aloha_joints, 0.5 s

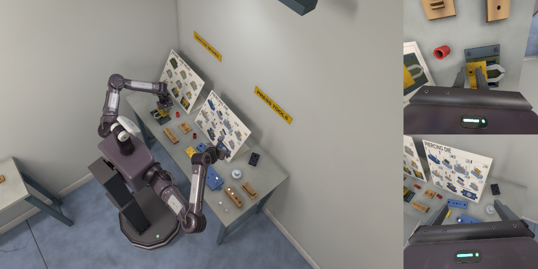R joints 42 109 -3 132 -67 20 -58, 437 -311 1208, 65 20 -73, 29 -96 0, 110. L joints 115 41 -132 92 -64 17 -155, 527 275 917, 1 0 -100, -92 38 0, 23. Torso joints 721. Base. Camera -188 -745 2591, 38 35 -85, 69 -72 1
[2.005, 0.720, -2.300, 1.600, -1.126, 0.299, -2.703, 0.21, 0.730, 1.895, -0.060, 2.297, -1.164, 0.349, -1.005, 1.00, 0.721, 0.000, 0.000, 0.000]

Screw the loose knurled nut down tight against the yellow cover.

[1.986, 0.731, -2.271, 1.593, -1.146, 0.289, -2.556, 0.35, 0.730, 1.895, -0.060, 2.298, -1.164, 0.349, -1.004, 1.00, 0.721, 0.000, 0.000, 0.000]
